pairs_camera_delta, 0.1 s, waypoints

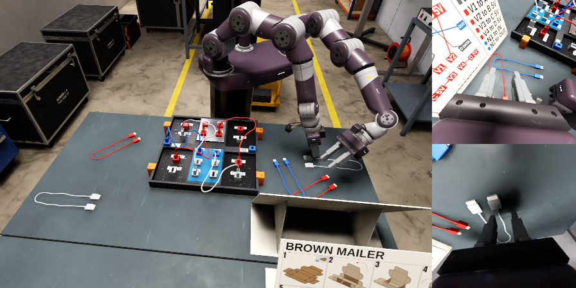R 416 27 1127, 35 71 61, 14 -68 72, 33. L 397 64 952, -73 64 26, -28 -62 73, 36. Base. Camera 837, 0 -72 -69

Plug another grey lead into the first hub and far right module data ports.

R: position x=-3 y=+2 z=-1 rotation rx=+0.0 ry=+0.2 rz=+0.2 | L: position x=+0 y=+0 z=+0 rotation rx=+0.1 ry=-0.1 rz=-0.2 grip=-1 | base forward=+0 left=+0 turn_left=+0.0
